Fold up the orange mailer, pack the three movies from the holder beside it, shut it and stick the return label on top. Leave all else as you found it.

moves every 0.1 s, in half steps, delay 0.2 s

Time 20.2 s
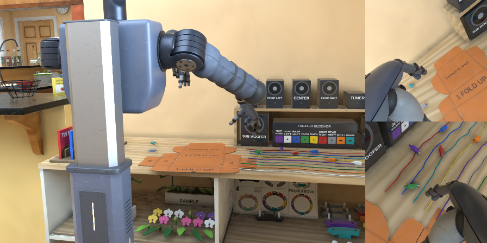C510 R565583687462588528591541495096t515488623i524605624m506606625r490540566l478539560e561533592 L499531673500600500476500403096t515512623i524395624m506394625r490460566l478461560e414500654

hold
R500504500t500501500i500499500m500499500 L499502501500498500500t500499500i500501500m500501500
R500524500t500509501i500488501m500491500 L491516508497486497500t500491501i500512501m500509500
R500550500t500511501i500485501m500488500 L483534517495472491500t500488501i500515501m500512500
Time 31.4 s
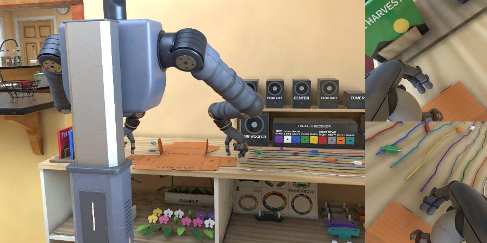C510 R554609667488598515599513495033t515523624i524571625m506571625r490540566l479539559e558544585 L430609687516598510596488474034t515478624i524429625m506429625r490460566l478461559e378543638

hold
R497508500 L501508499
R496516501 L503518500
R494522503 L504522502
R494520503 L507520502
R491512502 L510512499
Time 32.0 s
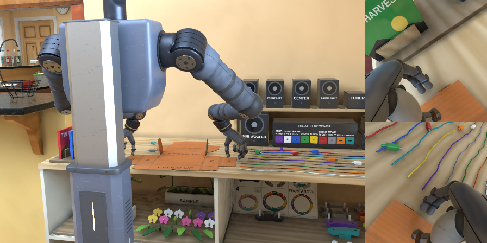C510 R553611668488598515599513495033t515523624i524571625m506571625r490540566l479539559e557544586 L431611688515598510596488474034t515478624i524429625m506429625r490460566l478461559e379544638

R486502502 L513504496
R483502502 L516500497
R484502503 L514500498
L510500499
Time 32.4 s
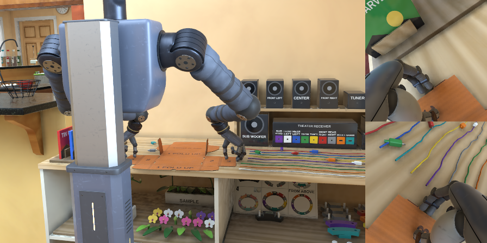C510 R551613668488598515599513495033t515523624i524571625m506571625r490540566l479539559e555546587 L433613687516598510596488474034t515478624i524429625m506429625r490460566l478461559e382545638

R493500501 L506500500m501502500
R496494501 L503494500
R496486501500500500500m500497500 L504484499
R493476501 L507474499500500500500m500505499
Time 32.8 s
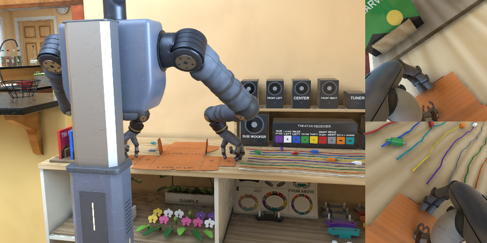C510 R550613668489598515599512495035t515523624i524571625m506574626r490540566l479539559e554546587 L435613687515598510596488474035t515478624i524429625m506426626r490460566l478461559e384545638

R489468502500500497500m500495499 L510468499501500501500e505486512
R484464503m500493498 L517466498501500504500m500507498e512484513
R480466505499500496500m500492498 L521466497501500504500
R474472504499500496500m500490497 L526472496501500504500m499509498
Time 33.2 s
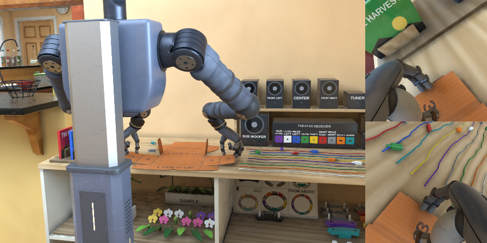C510 R549608668490598515599510495036t515523624i524571625m506577627r490540566l479539559e555545588 L436608687514598511596489474036t515478624i524429625m507425626r490460566l478461559e383544639

R470476505499500496500m500488497 L529476496501502504500m499511497
R468480507500500494500m500486496 L530480495500502506500m499513497
R467486505500498494500m500484496 L532486493500500506500m500515496
R466494507497498494500m499484496e483498520 L534494493501500507500m500515496
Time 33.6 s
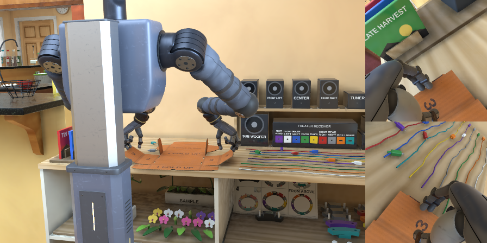C510 R545601669495599514600506494037t515523624i524571625m507579627r490540566l479539559e554544590 L440601687509599512596494474037t515478624i524429625m506422627r490460566l478461559e388542641

R463500506497500494500m499485496e477500523 L537498494501502507500m499515496
R458504508m499484496e475504520 L542502492
R458508508m499484496 L540506494m499515496
R470512503498498504500m499487498 L527510494
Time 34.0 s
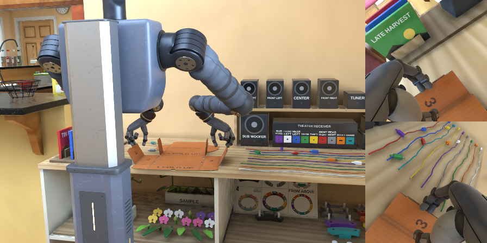C510 R539598670502599513600499493035t515523624i524571625m507574625r490540566l479539559e551543594 L445598686502599513596501473035t515478624i524429625m507426625r490460566l478461559e395541642

R493514498m499495501 L509514498m499507500
R526512493501500507500m500502503 L473504506499498493500m500493503
R553512487501500513500m500508505 L446502508499498487500m500490503
R559520485501500513500m500512506 L439510509499500487500m501491502
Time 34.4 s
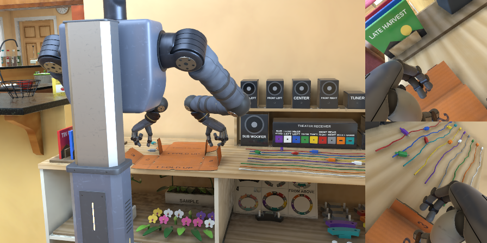C510 R535598671500599513600501495026t515523624i524571625m506556619r490540566l479539559e548544596 L449599685504599512596499473029t515478624i524429625m506439622r490460566l478461559e400541642

R552526489502500511500m500513506 L449518508498500489500e439500495
R550520493501500510500m500509503 L454514509498500491500e446494497
R545508487501500510500 L457506500498502491500
R514496453501494516500 L473496460494508484500
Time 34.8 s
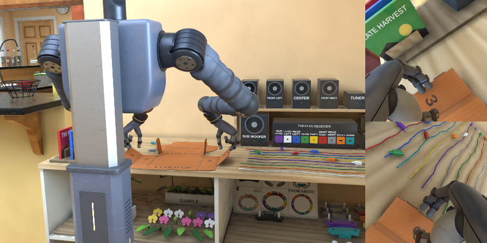C510 R547602669492599514599509495032t515523624i524571625m506568625r490540566l479539559e555544590 L437602687513599511596490474033t515478624i524429625m507429625r490460566l478461559e386542641

R482486417499486523500m500500499e557488425 L489488416490514480500
R465484395496480525500 L502484388488518478500
R458488393494480527500 L508488386487520477500
R455508420494484524500 L518508412487516479500e462512472
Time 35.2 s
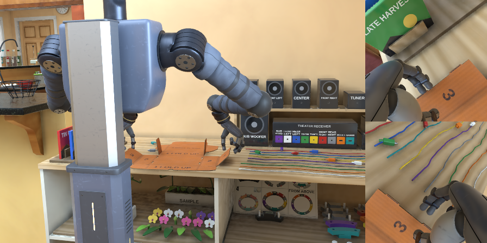C510 R547601657478597513597522501033t515523624i524571625m506571626r490540566l479539559e564542579 L433601675525597504592477468034t515478624i524429625m507429625r490460566l478461559e372542637

R455528452493488519500 L526528442488512484500
R459538472495490515500 L530540462489510488500
R466536480497494511500 L527536470493508490500
R481522488498496507500 L515522481
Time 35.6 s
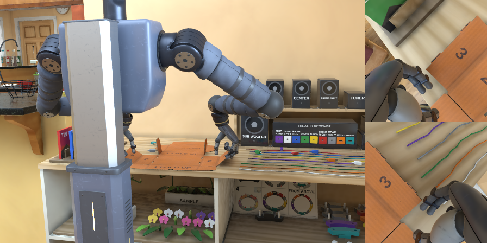C510 R537603641462592505592538511033t515523624i524571625m506571625r490540566l479539559e570541565 L438603657538592493583462460034t515478624i524429625m507429625r490460566l478461559e363545631

hold
R500500500
hold
hold
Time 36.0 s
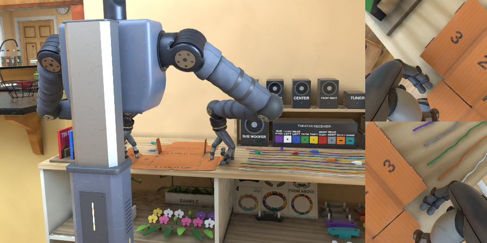C510 R533607639458590504590542513033t515523624i524571625m506571625r490540566l479539559e569543563 L441607654541591490581458459034t515478624i524429625m507429625r490460566l478461559e364548629

hold
R493508501 L497508503
R486518502500502500500 L494520505500502500500
R480524502 L493524507
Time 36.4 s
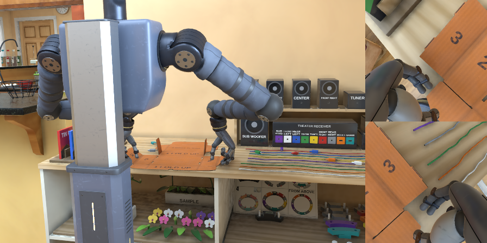C510 R533607639458591504590542513033t515523624i524571625m506571625r490540566l479539559e569543563 L441607654541591490581458459034t515478624i524429625m507429625r490460566l478461559e364548629

R480522502500502500500 L495522507
R480514502 L503512503
R483504502 L513504499
R483500502e495502510 L517500498
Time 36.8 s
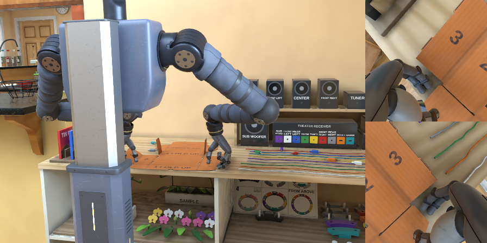C510 R529612639457590504590542511033t515523624i524571625m506571625r490540566l479539559e567546565 L439612655541591490581459458034t515478624i524429625m507429625r490460566l478461559e364549628

R484500503e497500511 L516500497
L511500498
R491502502 L509500498499502499500
R491494502i500496500 L507492499i500505500m499501500
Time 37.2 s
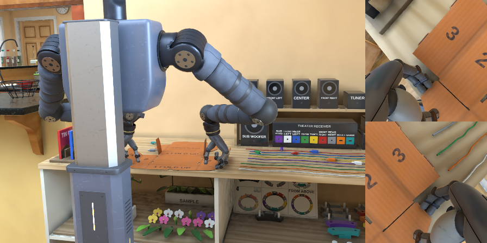C510 R527612640458591504591541511035t515523624i523574625m506572625r490540566l479539559e565547566 L442612655541591490581459458036t515478624i524426625m507428625r490460566l478461559e366550628

R490484501i500495500m501499500 L510482499m499502500
R489472502i500493500 L511472498i500507500e505490512
R486464502i500492499m501497499 L516464497i500508499m500504499
R479462503i500490498m500495499 L520462495i500510498
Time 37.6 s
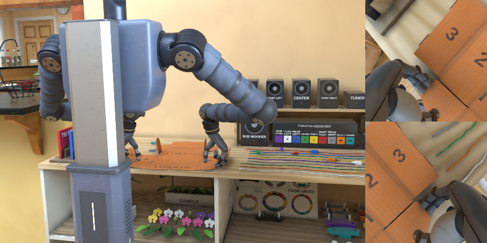C510 R526610640458591504591541511037t515523624i524576626m506574626r490540566l479539559e565546567 L442610655540591490581459458038t515478624i524424626m506426626r490460566l478461559e367550629

R474464504i500489498 L524464494i500510498m500505499
R470468505i500489498 L532468493i500511498
R467474505i500489498m500496499 L532472493i499511498
R479484503i500489498 L522480494i499511498
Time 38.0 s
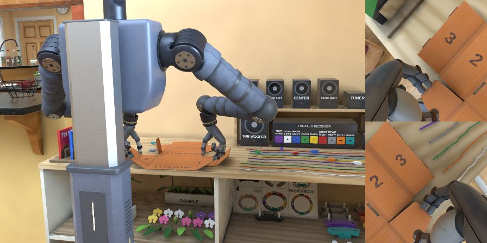C510 R524601640459591505591540511035t515523624i524575626m507572625r490540566l479539559e566545569 L445601655540591490582460458036t515478624i524425626m506428625r490460566l478461559e368548631

R494494500i499489498m500501500 L504494496m500499500
R520508495i499493499 L479508500i499506499
R540514494i499503501m500502501 L458514508i500497501m500498500
R530510492i500507502 L469510504i500494501
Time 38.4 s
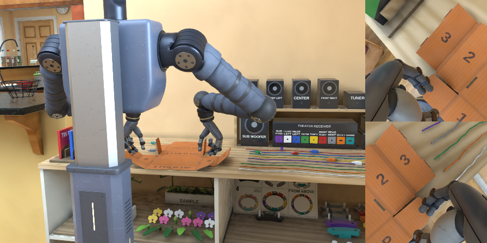C510 R521598641458591504590541511029t515523624i524564624m507569625r490540566l479539559e565545570 L447598654541591489581459458030t515478624i523436624m506430625r490460566l478461559e371547633

Ri500507501 Li501493501
R503500500
Ri500502500
L500500500
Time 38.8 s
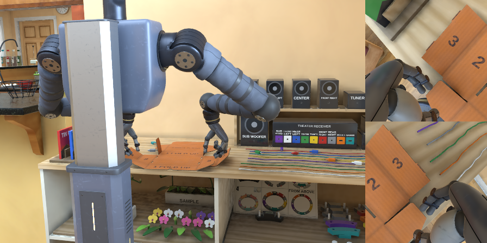C510 R526600640457590504590542511032t515523624i524570625m507571625r490540566l479539559e568544567 L442600655541591489581458458033t515478624i524430625m506429625r490460566l478461559e365547631

hold
R504516499 L490516504e492496500
R516546499500502500500 L475546509e481498490
R516558499 L475558509
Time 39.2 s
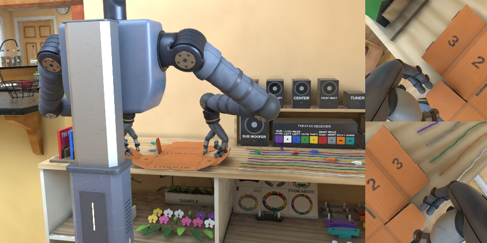C510 R527600640457590504590542512033t515523624i524571625m507571625r490540566l479539559e568544567 L442600655541590489580458458034t515478624i524429625m506429625r490460566l478461559e365547631

R504548499 L490550504
R489530502 L510530499500502500500
R471514504 L529512496
R467494505e491506516 L533492495500500497500
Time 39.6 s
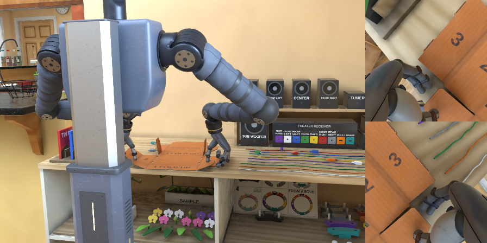C510 R528611640457590504590542511033t515523624i524571625m507571625r490540566l479539559e566546565 L439611656541590489580458458034t515478624i524429625m506429625r490460566l478461559e363547629

R474474504500500506500 L526474496499500496500
R477460504500500508500 L523462496496500493500
R471458507500498508500 L530460495496500493500
R463466506498498510500 L537464494496502493500
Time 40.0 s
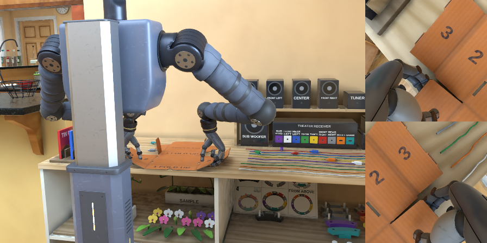C510 R522608641455589504589544511033t515523624i524571625m507571625r490540566l479539559e564547568 L445608655543589488579456458034t515478624i524429625m506429625r490460566l478461559e367549629

R457472509498500510500 L543472494495502491500i499501500
R451480511499500511500 L550482490496500490500e531502510
R443492511499498511500i500498500 L556492490496500490500
R444506510499498511500 L556504490495502488500
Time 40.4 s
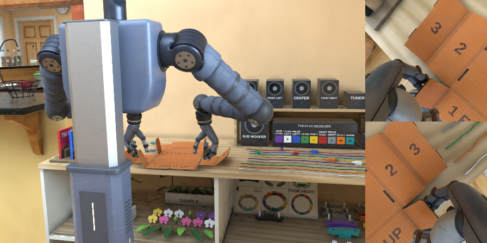C510 R514601643449586503586550511034t515523624i524572625m507571625r490540566l479539559e563548571 L453601654548586485576450459034t515478624i524428625m506429625r490460566l478461559e371549631

R447520510499498514500 L553520493494502487500
R454536509498500515500 L544536493494500487500
R463548506498500515500e480518502 L536548495494500487500
R477542504499498511500 L523542496495502488500
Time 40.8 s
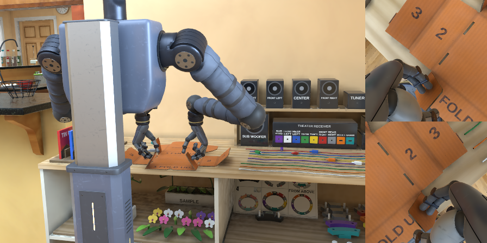C510 R502603645441581502580558511033t515523624i524571625m507571625r490540566l479539559e557551575 L466603652556581481571442460034t515478624i523429625m506429625r490460566l478461559e379551632

R490520501 L509520498i501500501
R504484499 L496484501
R516446497m500502500 L484444503e482480516
R527426497502502496500i500501500 L476426506503498506500e480472523
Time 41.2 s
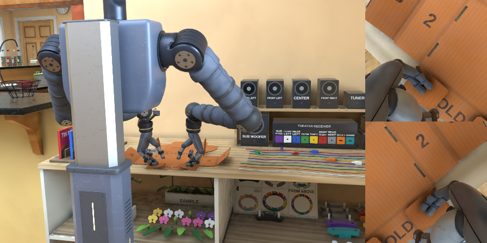C510 R497609645436577501576564512032t515523624i523570625m507570625r490540566l479539559e554554575 L470609651560577478567436462033t515478624i524430626m506429625r490460566l478461559e381555629

R530436495501502486500 L470438503506498513500e490474522
R530450492501502477500 L469454504509498519500i500500499
R529462493501502475500 L471462504510498523500
R522476491510504478500 L478470517510494520500
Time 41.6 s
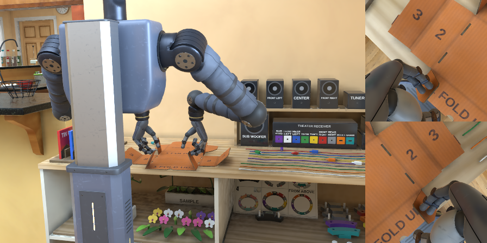C510 R503596644442581503581558511033t515523624i524571625m507571625r490540566l479539559e559550576 L464596652556581482571442460034t515478624i524429626m506429625r490460566l478461559e378550633

R512490487525510483500 L486476542511488512500
R507502481538516488500 L492482566510480505500
R507506478549522489500 L494486583510474502500
R507508475556524490500e512512430 L495490593511472501500e517480517
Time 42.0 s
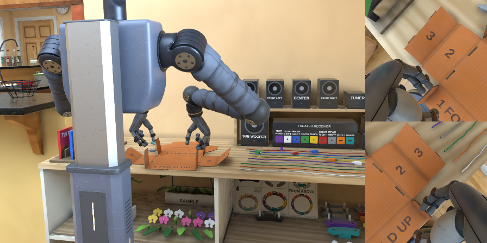C510 R508591643455588517589543512033t515523624i524571625m507571625r490540566l479539559e561548575 L459590659547588492580454462034t515478624i524429625m506429625r490460566l478461559e380546637

R508510476557522492500e507516427 L497492596511476501500e522478518
R507512478551520494500e489530421 L504498598511482501500e531478520
R505510482544518495500e472542421 L513504601510490502500e543476521
R503506489530512495500e472532442 L518508604511496503500e553474520
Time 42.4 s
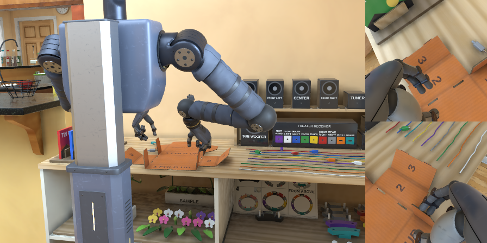C510 R510593639467576556594532512033t515523624i524571625m507571625r490540566l479539559e563551560 L459588680546589507587457474034t515478624i524429625m506429625r490460566l478461559e384542640

Re484516474 L519510606512500505500e563472519
R501502501503502500500 L518512599511500506500e564472515
L516510585508500503500
R500500500500500500500 L512506556507500502500
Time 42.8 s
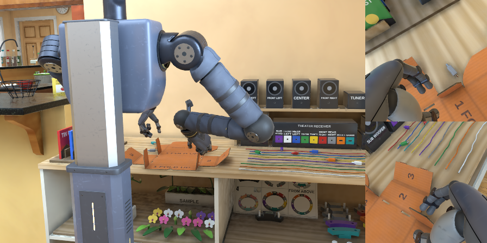C510 R511593638473565571596528510033t515523624i524571625m507571625r490540566l479539559e558557548 L462590703543589515589462474034t515478624i524429625m506429625r490460566l478461559e395537645

L504502523
hold
hold
hold
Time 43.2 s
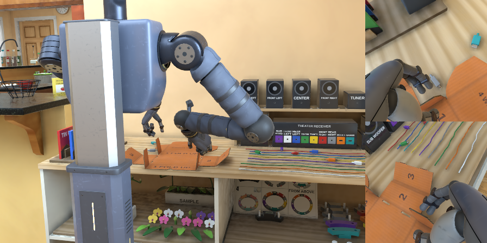C510 R511594638473565571595528510033t515523624i524571625m507571625r490540566l479539559e558557548 L464591712542589518589464472034t515478624i524429625m506429625r490460566l478461559e405533646

hold
R506522500t500502500i500498500m500497500e492506485 L499522501t500497500i500502500m500502500
R511542501t500505500i500497500m500498500r500500499e485514471 L497544503t500495500i499502500r500500499
R507546499t500502500e478518469 L499546501t500498500m500502500
